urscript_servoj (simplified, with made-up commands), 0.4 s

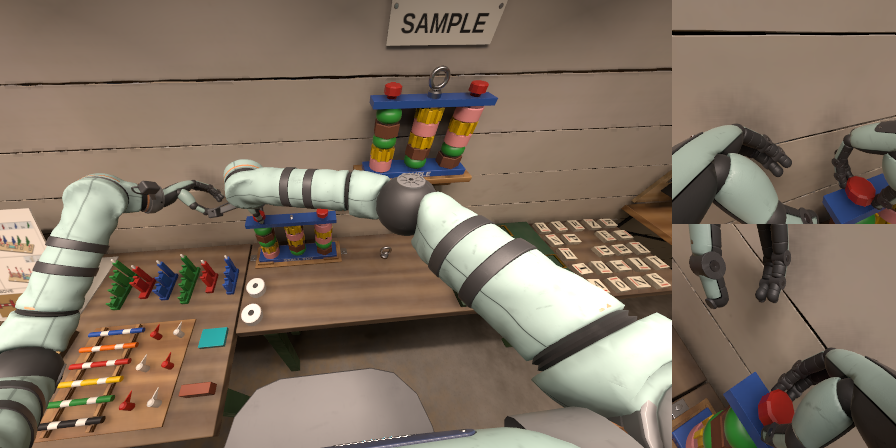R joints 88 3 -76 59 73 -81 92, 536 157 197, 1 0 -100, 98 21 1, 24, tips 9 22 104, 20 58 105, 5 58 105. L joints 29 45 -3 96 96 -80 56, 537 252 247, 0 -70 -72, -100 0 0, 45, tips 13 -10 105, 18 -68 105, 4 -68 105. Torso joints 353. Base. Head -6 46. Camera 92 -5 633, 67 -7 -74, -10 -99 1
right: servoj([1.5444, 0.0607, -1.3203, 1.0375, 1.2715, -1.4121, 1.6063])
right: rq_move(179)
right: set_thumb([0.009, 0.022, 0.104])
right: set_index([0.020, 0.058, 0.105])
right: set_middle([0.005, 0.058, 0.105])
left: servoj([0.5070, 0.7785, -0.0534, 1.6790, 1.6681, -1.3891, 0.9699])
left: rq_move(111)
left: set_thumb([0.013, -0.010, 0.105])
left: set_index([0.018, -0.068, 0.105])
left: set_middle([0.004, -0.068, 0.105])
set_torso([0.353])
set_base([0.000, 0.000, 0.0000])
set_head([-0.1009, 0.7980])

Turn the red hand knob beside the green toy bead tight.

right: servoj([1.5484, 0.0579, -1.3187, 1.0340, 1.2772, -1.4237, 1.6185])
right: rq_move(162)
right: set_thumb([0.008, 0.020, 0.104])
right: set_index([0.020, 0.061, 0.105])
right: set_middle([0.005, 0.062, 0.105])
left: rq_move(112)
left: set_index([0.017, -0.067, 0.105])
left: set_middle([0.003, -0.068, 0.105])
set_base([0.000, 0.000, -0.0003])
